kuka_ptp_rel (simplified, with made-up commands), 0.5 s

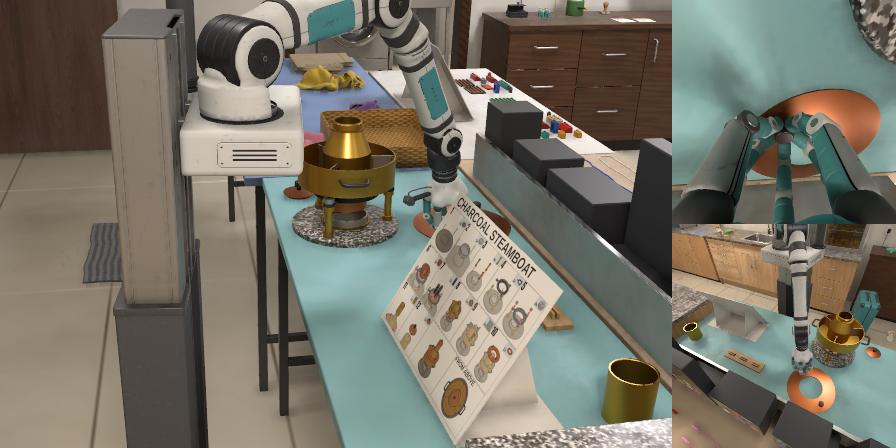R joints -42 75 75 13 16 -25, 531 450 28, 14 21 -97, 54 80 25, 17, tips 0 -15 146, 15 -4 146, 10 14 147, -11 15 146, -16 -5 146. Torso joints 860. Base. Camera 136 -1436 847, 6 92 -39, 100 -6 2

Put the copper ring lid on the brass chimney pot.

PTP_REL {A1 0.08, A2 -6.27, A3 5.09, A4 0.32, A5 1.03, A6 -0.70}
GRIP(20.2)
